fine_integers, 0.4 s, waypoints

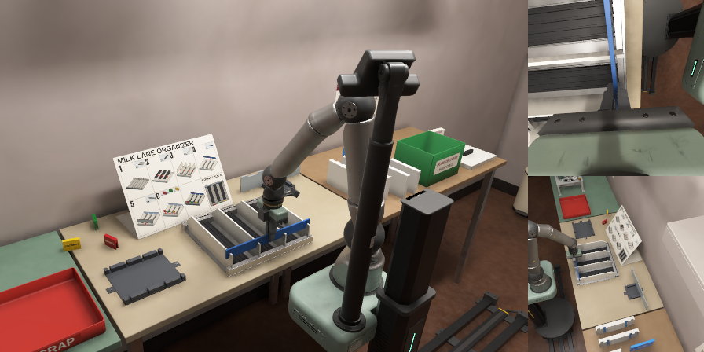R 330 110 83, 0 0 -100, -100 2 0, 5. Base. Camera -599 903 917, 70 -56 -45, -61 -79 5
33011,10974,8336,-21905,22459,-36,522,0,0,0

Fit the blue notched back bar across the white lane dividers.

33011,10974,7936,-21903,22463,-31,0,0,47,0
